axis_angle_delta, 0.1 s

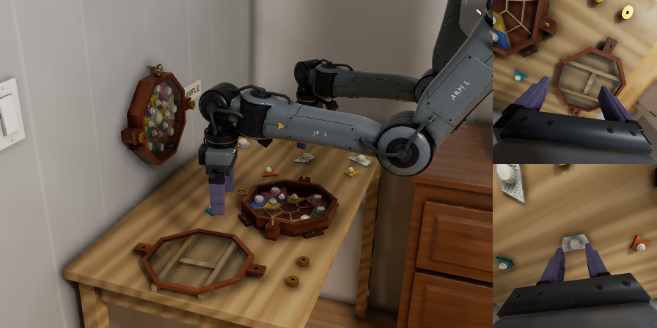R 408 -417 58, 0 1 -100, 45 89 0, 40. L 556 109 138, 0 0 -100, 0 100 0, 94. Base. Camera 341 1192 719, 14 -90 -42, -99 -15 0

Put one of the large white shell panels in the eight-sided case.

right position: 0.0 0.0 -1.5
left position: 0.0 0.0 0.0
